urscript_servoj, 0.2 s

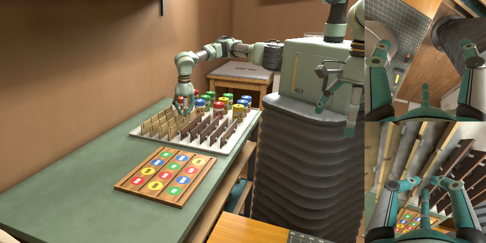R joints 95 102 -104 117 -126 100 42, 267 -536 91, -1 0 -100, -54 84 0, 24, tips 0 -20 146, 17 10 147, -17 10 147. L joints 108 57 -68 133 -110 140 -60, 303 255 328, 0 0 -100, 0 -100 0, 142, tips 0 82 147, 71 -41 147, -71 -41 147. Torso joints 355. Base. Camera 1001 618 594, -49 -79 -37, -85 53 0
servoj([1.6654, 1.7853, -1.8168, 2.0478, -2.1938, 1.7401, 0.7341]) # right
rq_move(213) # right
set_thumb([0.000, -0.020, 0.146]) # right
set_index([0.017, 0.010, 0.147]) # right
set_middle([-0.017, 0.010, 0.147]) # right
servoj([1.8865, 0.9993, -1.1830, 2.3194, -1.9154, 2.4436, -1.0549]) # left
rq_move(0) # left
set_thumb([0.000, 0.082, 0.147]) # left
set_index([0.071, -0.041, 0.147]) # left
set_middle([-0.071, -0.041, 0.147]) # left
set_torso([0.355])
set_base([0.000, 0.000, 0.0000])

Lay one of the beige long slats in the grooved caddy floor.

servoj([1.6636, 1.7873, -1.8220, 2.0485, -2.1929, 1.7283, 0.7384]) # right
rq_move(212) # right
set_base([0.000, 0.000, 0.0002])
